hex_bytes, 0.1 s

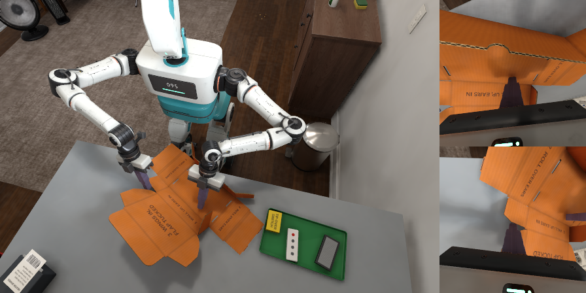R -316 871 313, 10 93 -35, 90 -24 -37, 0. L -101 908 245, -20 85 -48, 91 -1 -40, 0. Base. Camera 934, -2 87 49, 100 3 0

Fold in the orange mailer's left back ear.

8237DB7307F880685EFFF81B7FD82E800800800FFF800800800
